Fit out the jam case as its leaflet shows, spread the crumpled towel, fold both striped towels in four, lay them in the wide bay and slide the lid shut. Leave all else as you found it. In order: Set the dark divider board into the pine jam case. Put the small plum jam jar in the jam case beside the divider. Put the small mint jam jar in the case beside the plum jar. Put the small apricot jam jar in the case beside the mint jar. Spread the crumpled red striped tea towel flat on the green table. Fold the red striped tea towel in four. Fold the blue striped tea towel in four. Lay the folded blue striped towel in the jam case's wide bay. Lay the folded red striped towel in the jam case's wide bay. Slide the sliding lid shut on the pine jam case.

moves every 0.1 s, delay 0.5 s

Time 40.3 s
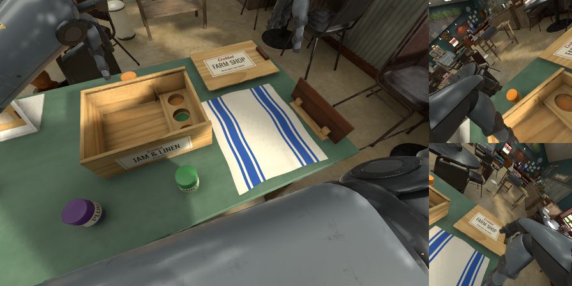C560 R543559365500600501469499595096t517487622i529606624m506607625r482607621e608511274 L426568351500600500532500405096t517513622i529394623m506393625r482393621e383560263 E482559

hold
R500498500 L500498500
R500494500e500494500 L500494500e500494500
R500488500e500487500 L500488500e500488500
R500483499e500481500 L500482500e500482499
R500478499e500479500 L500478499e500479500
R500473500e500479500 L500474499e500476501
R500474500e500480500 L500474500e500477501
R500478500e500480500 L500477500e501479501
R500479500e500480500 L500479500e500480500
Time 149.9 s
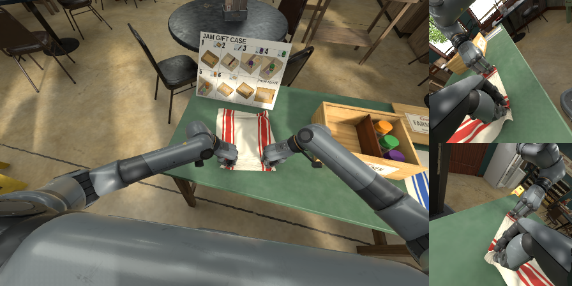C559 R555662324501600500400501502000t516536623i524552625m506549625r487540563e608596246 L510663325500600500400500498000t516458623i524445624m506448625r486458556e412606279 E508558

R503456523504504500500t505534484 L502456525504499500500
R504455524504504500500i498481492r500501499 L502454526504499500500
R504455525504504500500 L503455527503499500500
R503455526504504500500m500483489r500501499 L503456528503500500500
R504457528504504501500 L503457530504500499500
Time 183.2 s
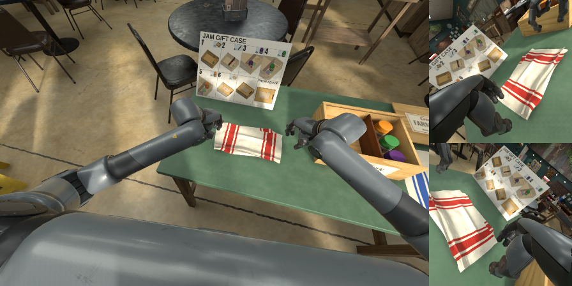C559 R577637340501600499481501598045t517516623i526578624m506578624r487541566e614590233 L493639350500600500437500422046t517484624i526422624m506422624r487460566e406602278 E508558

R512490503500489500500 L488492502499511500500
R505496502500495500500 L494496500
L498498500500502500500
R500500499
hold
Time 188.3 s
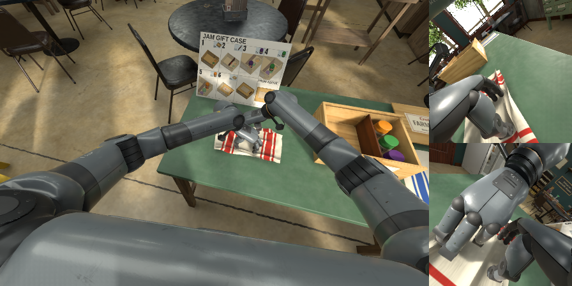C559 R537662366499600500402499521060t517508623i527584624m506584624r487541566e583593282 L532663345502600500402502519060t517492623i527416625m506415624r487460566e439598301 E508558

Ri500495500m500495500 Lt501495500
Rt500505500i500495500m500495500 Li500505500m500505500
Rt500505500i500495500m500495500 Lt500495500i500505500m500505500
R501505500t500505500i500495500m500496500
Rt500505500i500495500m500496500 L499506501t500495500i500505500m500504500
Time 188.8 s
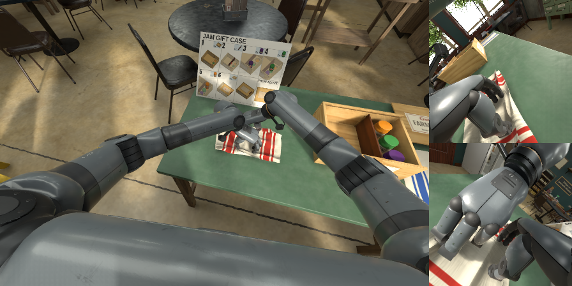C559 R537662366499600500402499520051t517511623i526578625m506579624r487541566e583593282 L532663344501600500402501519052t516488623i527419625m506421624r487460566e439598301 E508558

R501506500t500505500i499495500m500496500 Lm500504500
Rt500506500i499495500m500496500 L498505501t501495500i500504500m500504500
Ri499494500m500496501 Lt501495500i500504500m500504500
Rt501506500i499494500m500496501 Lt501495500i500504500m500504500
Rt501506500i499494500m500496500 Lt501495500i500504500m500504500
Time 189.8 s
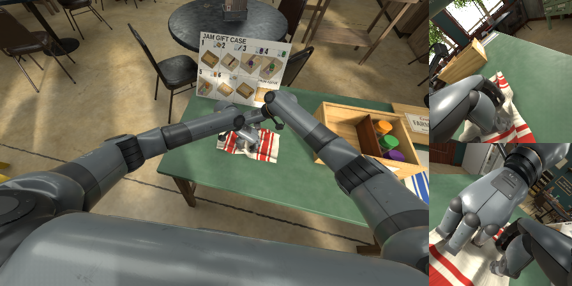C559 R537662366499600500402499520031t516518624i525566625m506566625r487541566e583593282 L532662344501600500402501519035t516482623i526429624m506432624r487460566e439598301 E508558

Rt500507500m500495500 Lt501494500i500505500m500505500
Rt500508500i499494500m500495500 Lt501494500i500505500m500505500
Rt500503499i499494499m500495500 Lt501493500i500505500m500505500
Ri499494499m500495500 Lt501493500i500505500m500505500
R501506500m500495500 Lt501492500i499505500m500506500
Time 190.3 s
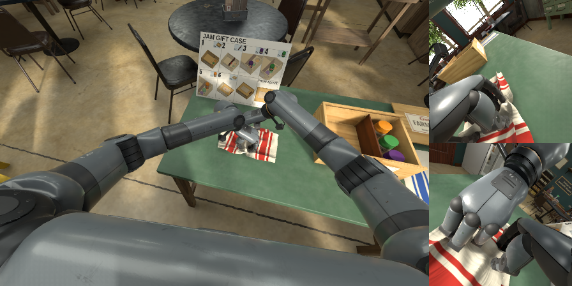C559 R537662366499600500402500521018t517524624i524557625m506559625r487541566e583593282 L532662344501600500402501519025t516477624i525434625m506438625r487460566e439598301 E508558

Rm500495500 Lt501492500i499506500m500506500
Rt501510498i500497499m500498499 Lt501496499i499506499m500506499
Rt502523494i499491496m500493496r500500498 Li499507499m500506499
Rt504534487i499485493m500489492r500500497 L499505501i499507500
Rt504534486i499484492m500487492
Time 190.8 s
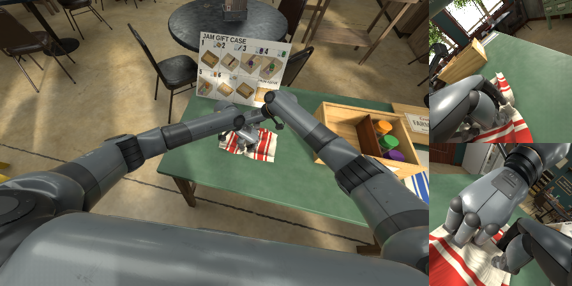C559 R537662366500600500402500520008t516527624i524550625m506551624r487541566e583593282 L532662344501600500402501519014t516472624i525440625m506445625r487460566e439598301 E508558

R500506500r500500497 Li499506499m500501500
Ri499483492r500500497 L498505501t501490498i500505498m500503498
Rt504533486m500486492 Lt503478493i499511495m500509495r500500498
Ri499482491r500500497 L499506501t504467486i499516492m500515491r500500497
Rm500485491 Lt505465485i499517492m500516490
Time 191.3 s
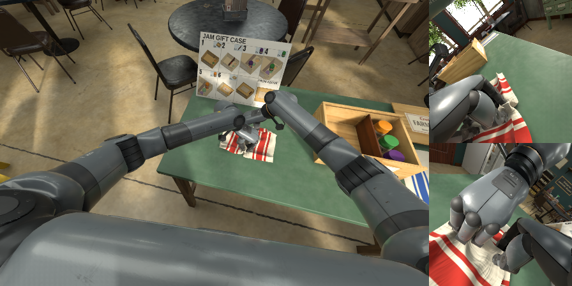C559 R537662366500600500402500520000t517532623i524548624m506548623r487541564e583593282 L532662344501600500402501519004t516470624i524447625m506452625r487460566e439598301 E508558

Rt504534485r500501497 Lr500500497
Lt505466485r500500497
Rr500501498 Lt505465484i499517492
Rr500501498 Lr500500497
hold
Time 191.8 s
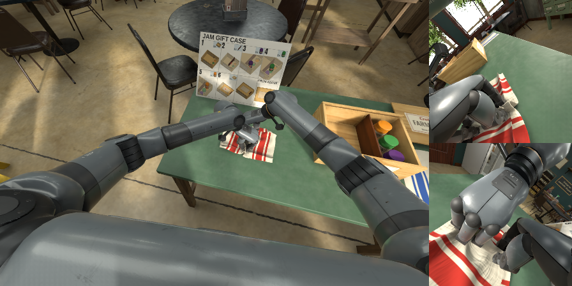C559 R537662366500600500402500521000t517532623i524549624m506548624r487541560e583593282 L532663344501600500402501519000t516468623i524450624m506452624r487460564e439598301 E508558

Rr500501499 L499505501r500499497
hold
Lr500499498
Lr500499499
R501505500 Lr500499499
Lr500499499
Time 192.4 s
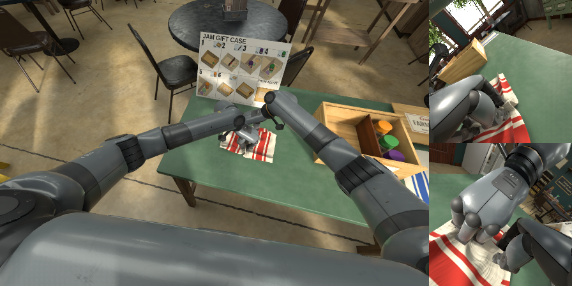C559 R537662366500600500402500521000t517532623i524549624m506548624r486542557e583593282 L532663344501600500402501519000t516467624i524450624m506452625r487460560e439598301 E508558

L499506501
R501506500
L498505501
hold
hold
L499506501
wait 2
L499505501
hold
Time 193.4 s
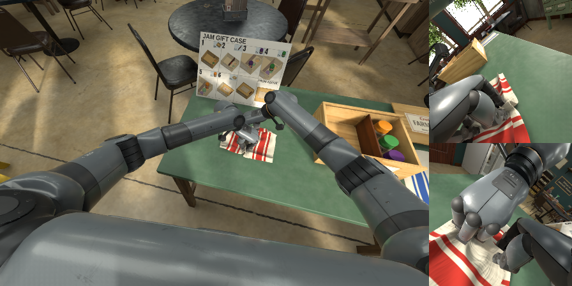C559 R537662366499600500402499521000t517532623i524549624m506548624r486543556e583593282 L532663344501600500402501519000t516467624i524450624m506452625r486457556e439598301 E508558

hold
hold
L499506501
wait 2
R500491499 L498491499
R500475497499501500500 L498474497499501501500
R499458495 L498456496
R498448491500501499500 L498447492500502501500
R498445488500502499500 L497445489500502501500
R498449489 L497449489499502501500
R499462492499502500500 L497461493
R499473496 L498473495499501500500
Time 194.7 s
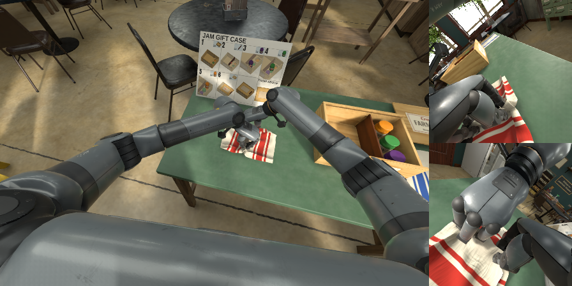C559 R537655364500600499402500521000t517533623i524549624m506549624r486543556e585593279 L532655343500600499402500520000t516467624i524451624m506452625r486457556e436597300 E508558

R500487498 L499486498
hold
hold
hold
hold
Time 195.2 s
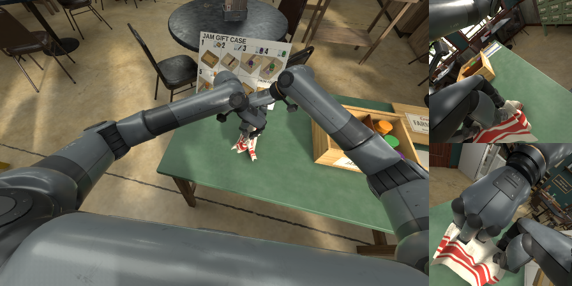C559 R536630360501600500403501525000t517533623i524549624m506549624r486543556e595588277 L530630339499600500403499523000t516467624i524451624m506452625r486457556e430590305 E508558

R499500500
hold
R499500500
hold
hold
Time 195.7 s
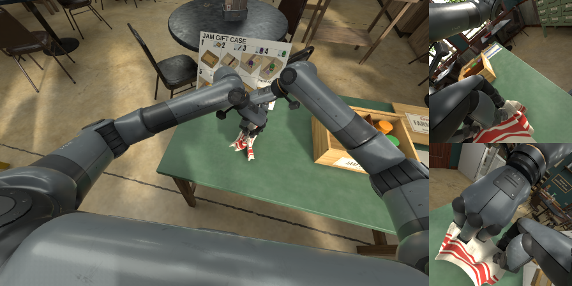C559 R536628359500600499403501525000t517533623i524549624m506549624r486543556e596587276 L530628338499600499403500523000t516467624i524451624m506452625r486457556e430589305 E508558

hold
hold
R509510497 L510510497
R520521494 L520521494
R529530493 L528529492
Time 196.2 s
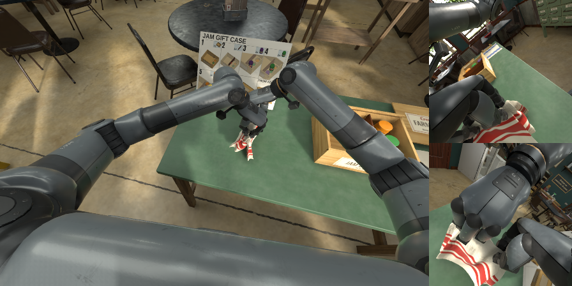C559 R535628360500600499403501525000t517533623i524549624m506549624r486543556e596587277 L530628338499600499403500523000t516467624i524451624m506452625r486457556e430589305 E508558

R534533492 L533532491
R536533491 L536532490
R537530490 L537531489
R538527490 L538528489
R540526490e509500487 L539526490
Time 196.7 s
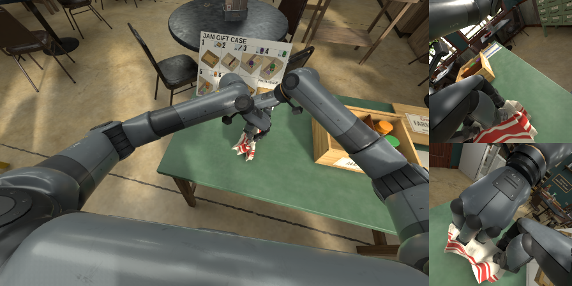C559 R541634358501600499403501524000t517533623i524549624m506549624r486543556e598588274 L536633337499600499403500523000t516467624i524451624m506452625r486457556e434591305 E508558

R541524490e509498489 L540523490
R540522490500500500500 L540522490
R533517492 L533517491
R524512493 L524512493501500500500e526491495
R512505496 L512506497e513492500
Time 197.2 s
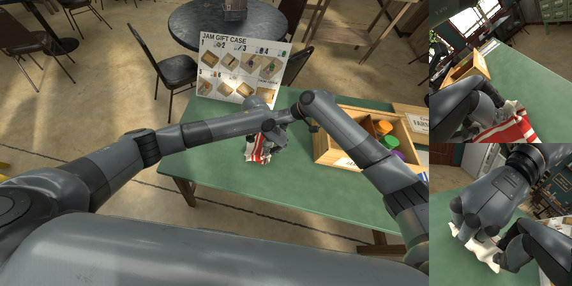C559 R561650353500600499403500525000t517533623i524549624m506549624r486543556e602591266 L555650331499600498403500523000t516467624i524451624m506452625r486457556e451595303 E508558

R503502499 L503502499501500499500
hold
hold
hold
Rt504530488i499484493m500487492r500500501 Lt505468487i499514494m500514491r500500501
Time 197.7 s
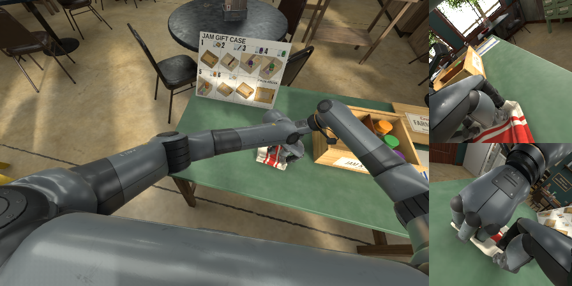C559 R578660349500600499403500525000t517533623i524549624m506549624r486543556e605591261 L572659327499600499403499524000t516467624i524451624m506452625r486457556e470592299 E508558

Rt502515495i500499498m500501497r500499504 L500500500t503484495i500500499m500499497r500501504
Rt500494500i502517501m500519501r500498508 Lt501505499i502480502m500484500r500501505
Rt500485501i502526500m500525501r500500507 Lt501515500i502476500m500476500r500503507
R500500500t500481501i502525499m500523501r500500506 Lt501520500i502478499m500477500r500502507
Rt500487500i501514499r500499504 Lt500514501m500485500r500501505
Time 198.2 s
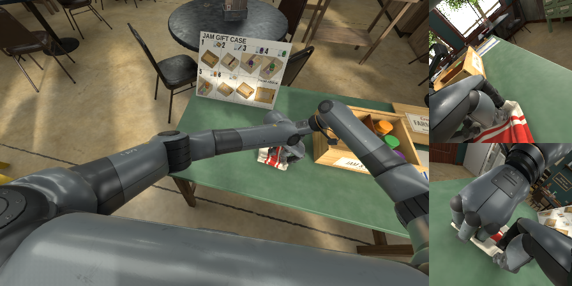C559 R578660349500600499403501525000t517533623i524549624m506549624r486543556e605591261 L572659327500600500403500524000t516467624i524451624m506452625r486457556e471592299 E508558

Rt500496500m500504500 Lt500505500i500495500m500494500
Li500499500m500499500
Ri500499500
Rt500501500i500499501
hold
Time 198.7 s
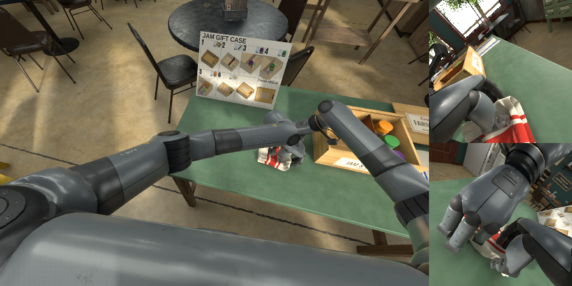C559 R578660349500600499403501525037t517520624i526574624m506573624r487542565e605591261 L572659327500600499403500524036t517480623i526427625m506428624r487460565e471592299 E508558

hold
R500484500 L500485501e494491510
R502468497500502500500 L496471501500499500500e485487517
R509458485500510500500 L477465502500493500500
R515457470500520500500 L458468503499487500500
R521456459500527500500 L444473504499483500500e434515502
R523458454500530500500 L439478505500482500500e435515493
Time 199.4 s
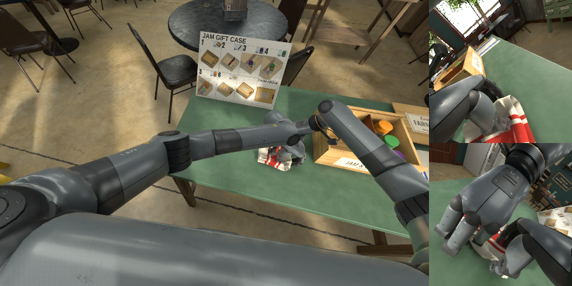C559 R578659349500600499403501525040t517518624i526575625m506575625r487540567e605591261 L572659327500600499403500523041t517482623i526425624m506425624r487460566e471592299 E508558

R522464457500528500500 L444483505500483500500
R519470463499525501500e514449448 L452485505499485501500
R518473466499523501500e507450453 L455487506499486501500
R516473468499522500500e497475452 L456487506500486501500
R515473468500522500500e488502449 L456488505500486500500
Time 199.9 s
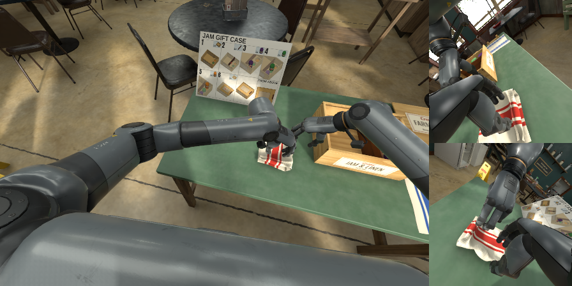C559 R586637335501600500415501553040t517518624i526575625m506575625r487540567e618581242 L554642329500600499400500504041t517482623i526425624m506425624r487460566e449591305 E508558

R518472467500522500500e483511450 L454486504500486500500
R519473468499522499500 L447483505500483501500
R517476472499520499500 L440482507500481501500
R513483480499514499500 L437482508499481500500
R508489487499509500500 L436481508499481500500
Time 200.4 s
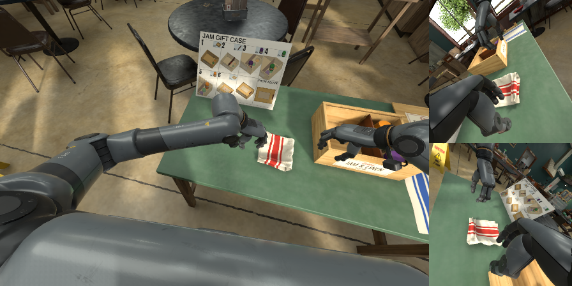C559 R595621316500600499446500584040t517518624i526575625m506575625r487540567e624560212 L528635331500600500403500476041t517482623i526425624m506425624r487460566e423595299 E508558

R505495494 L436481508500480501500
R502499498500501500500 L436482507500480501500
L436482507499480501500
L438482507499481501500
L444483507500483501500
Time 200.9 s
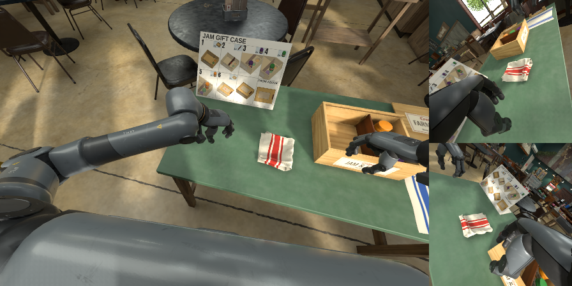C559 R603609302500600500476500597040t517518624i526575625m506575625r487540567e615564191 L498625335501600499416500446041t517482623i526425624m506425624r487460566e399590286 E508558

L454486506500486501500e484474472
L468491504500490500500
L480494503500493500500
L486496502500495501500
L488497501500496501500
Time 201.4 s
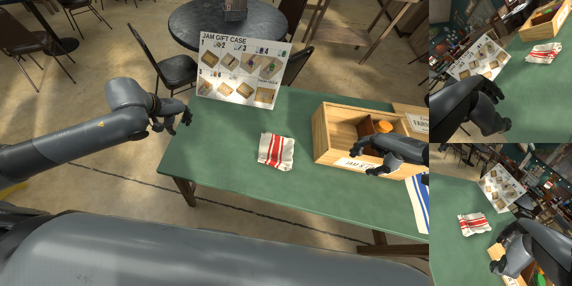C559 R603608301500600499478500598040t517518624i526575625m506575625r487540567e614565189 L464615338500600499440499420041t517482623i526425624m506425624r487460566e379574267 E508558

L493498501
R500500500
hold
hold
B500500499
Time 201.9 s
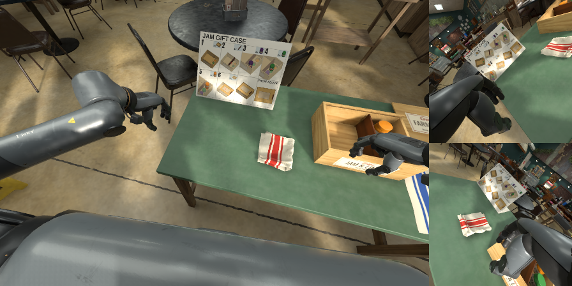C559 R603608301500600499478501598040t517518624i526575625m506575625r487540567e614565189 L451611339500600500453500412041t517482623i526425624m506425624r487460566e373565256 E508558

B498500493
B495500481
B491500468
R501500498 L501499498 B488500456
R502500497 L502499498 B485501447
R501499498500501500500 B483501439
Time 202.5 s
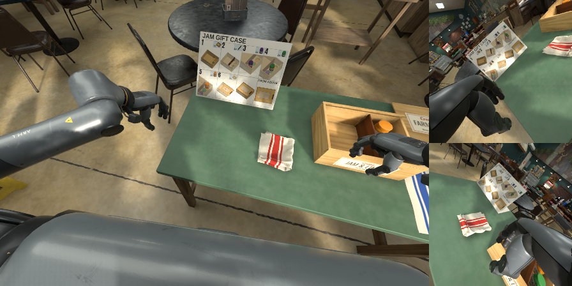C559 R603609301500600499478501598040t517518624i526575625m506575625r487540567e614565189 L450611340500600500454499411041t517482623i526425624m506425624r487460566e373565255 E508558

R500499499 B481501432
L500500500 B479501427
R500500499 B478502423
B478502420
B478502420
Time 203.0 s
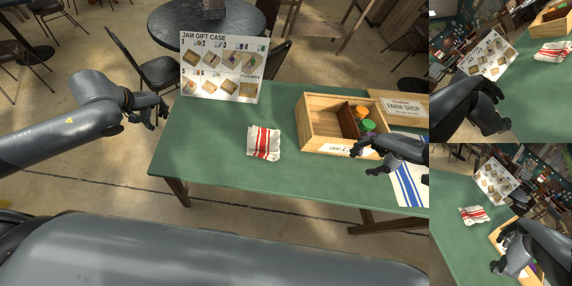C559 R603609301500600499478501598040t517518624i526575625m506575625r487540567e613565188 L450611339500600500454499411041t517482623i526425624m506425624r487460566e373565255 E508558

B478502423
B479502427
B480502432
B482501439
B485501447
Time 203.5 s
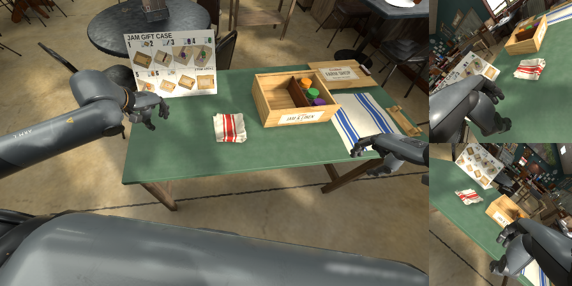C559 R603608301500600499479501598040t517518624i526575625m506575625r487540567e613565188 L450611340499600500454499411041t517482623i526425624m506425624r487460566e373565256 E508558

B487501456
R499500502 B490501466
L499500501 B494501478
L498500500 B497500489
R499500502 B502500494
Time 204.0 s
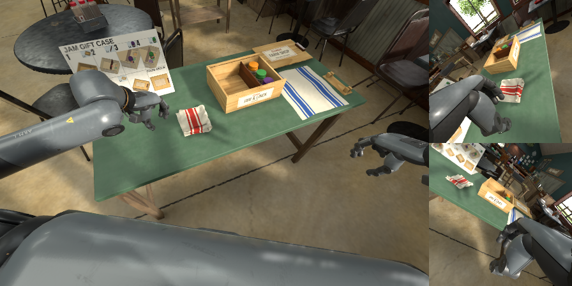C559 R603608301500600499479501598040t517518624i526575625m506575625r487540567e613565189 L450611340499600500454499411041t517482623i526425624m506425624r487460566e373565256 E508558

R499500502500499500500 B509500491
B518500481
B526500470
R502502502 L502501503 B533499460
L502501503 B540498452
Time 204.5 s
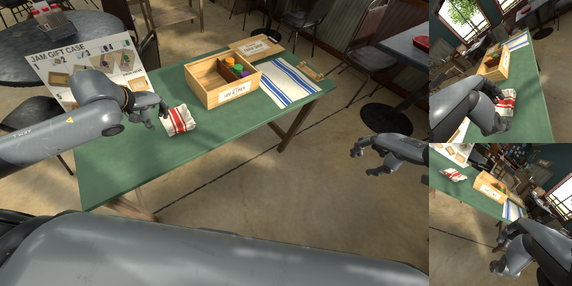C559 R603608301500600499479501598040t517518624i526575625m506575625r487540567e613565189 L450610340499600500454499411041t517482623i526425624m506425624r487460566e373565256 E508558

B547498446
R501500500500501500500 B554497442
B559497436
L501501502 B563496430
B566495428
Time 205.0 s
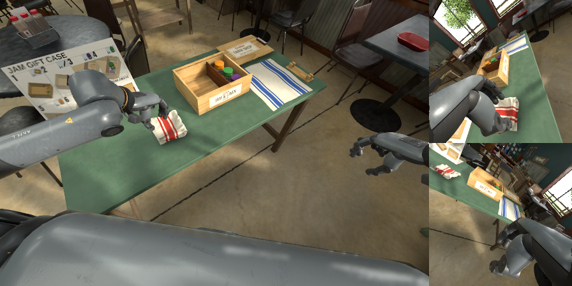C559 R603608301500600500478500598040t517518624i526575625m506575625r487540567e614565189 L450610340500600500454500411041t517482623i526425624m506425624r487460566e373565256 E508558

B570495424
L502499500 B571494424
B572494424
B572494424
B570494428
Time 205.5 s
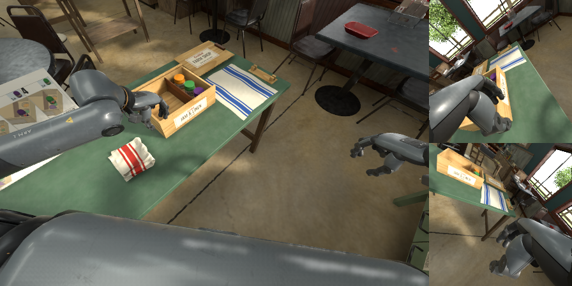C559 R604608301500600500479500598040t517518624i526575625m506575625r487540567e614565188 L450611340500600500454500411041t517482623i526425624m506425624r487460566e374565256 E508558

B568495430
B565495434
B561496438
B556496442
B550496449
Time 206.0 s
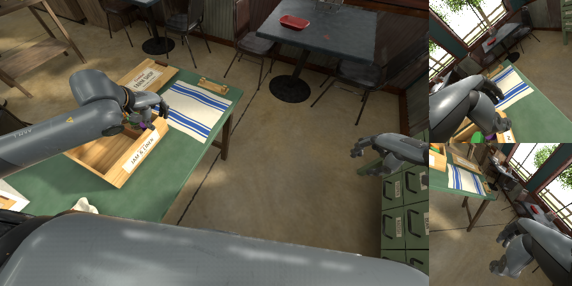C559 R604608301500600499479501598040t517518624i526575625m506575625r487540567e614565188 L450611340500600500454499411041t517482623i526425624m506425624r487460566e374565256 E508558

B544497455
B537498464
L499499497 B529498472
R499499499 B521498479
B513499488
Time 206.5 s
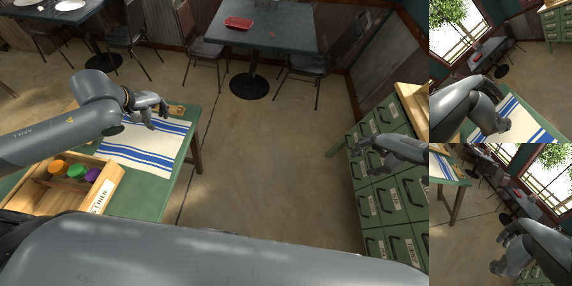C559 R603608301500600499479501598040t517518624i526575625m506575625r487540567e613565187 L450611339500600499454499411041t517482623i526425624m506425624r487460566e373565255 E508558

R499499499500499500500 B506499497
L499499498 B501499503
B500499509
B501499515
B502499522
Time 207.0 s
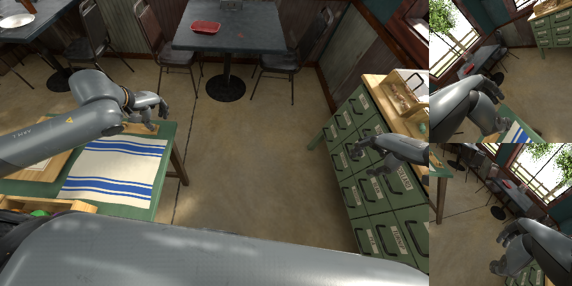C559 R603609301500600499479501598040t517518624i526575625m506575625r487540567e613565187 L450611339499600499454499411041t517482623i526425624m506425624r487460566e373565255 E508558

L499501501 B503499529
R499500501 B504499537
B505499543
B505499550
R499500501 B505499555
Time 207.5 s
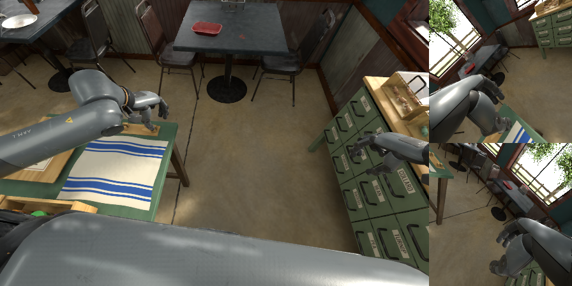C559 R603608301500600499478501598040t517518624i526575625m506575625r487540567e614565189 L450610340499600500454500411041t517482623i526425624m506425624r487460566e373565256 E508558

B506499561
B507499566
L499500500 B508499572
B508499577
B508499581
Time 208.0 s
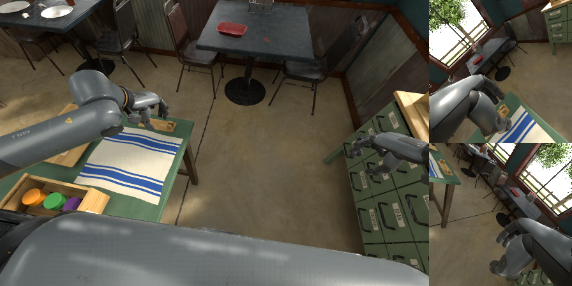C559 R603608301500600499478501598040t517518624i526575625m506575625r487540567e614565189 L449611339499600500454499411041t517482623i526425624m506425624r487460566e373565255 E508558

B508499584
B509499586
B510499588
R500500501 B510499591
L500500500 B509500593
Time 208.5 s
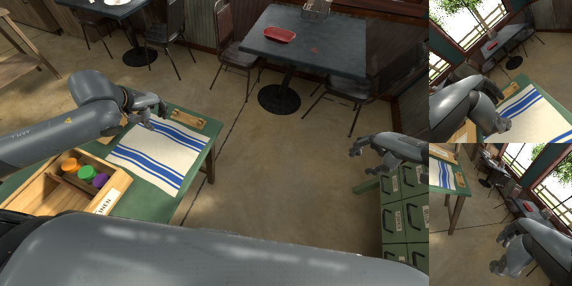C559 R603609302500600499478501598040t517518624i526575625m506575625r487540567e614565189 L449611339499600500454499411041t517482623i526425624m506425624r487460566e373565255 E508558

B509500594
B510500592
B510500591
B509499590
R500500500 L500500500 B509499589
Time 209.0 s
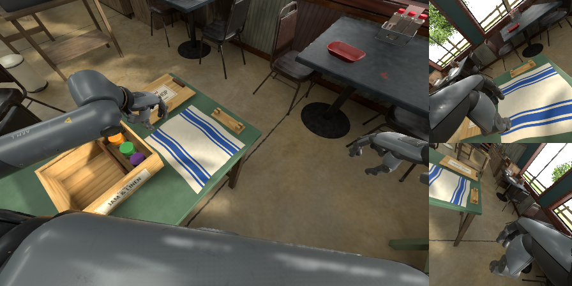C559 R603609302500600499478501598040t517518624i526575625m506575625r487540567e614565189 L449611339499600500454499411041t517482623i526425624m506425624r487460566e373565255 E508558

B509499585
B509499583
B509499580
B509499575
B509499571
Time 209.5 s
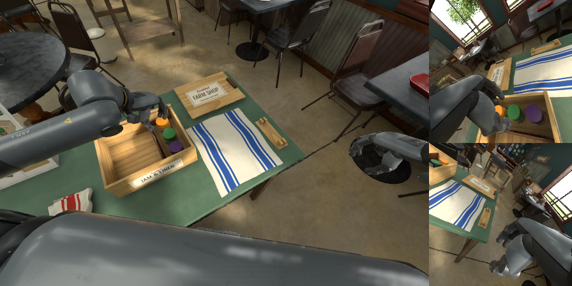C559 R603609302500600499478501598040t517518624i526575625m506575625r487540567e614565189 L449611339500600500454499411041t517482623i526425624m506425624r487460566e373565255 E508558

B508499566
R500500499 B507499561
B507499554
L501499500 B506499547
R501500499 B505498541
